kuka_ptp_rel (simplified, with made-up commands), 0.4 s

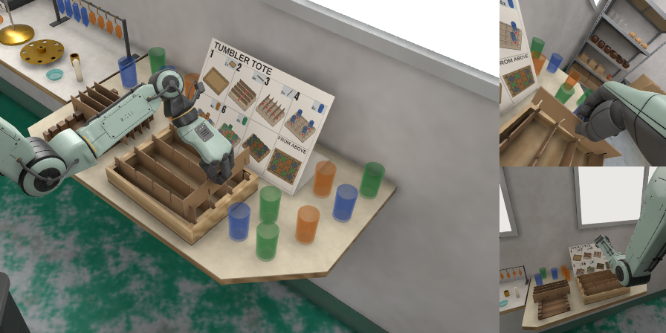R joints 52 20 83 -40 -95 77, 314 -518 145, -3 -5 -100, -70 -71 6, 0, tips 19 48 149, 31 66 150, 7 65 150, -14 52 67. Torso joints 802. Base. Camera -646 -470 1160, 69 -9 -72, -10 -99 3

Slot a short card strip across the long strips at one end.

PTP_REL {A1 -0.22, A2 0.73, A3 -2.67, A4 -0.46, A5 0.54, A6 -0.68}
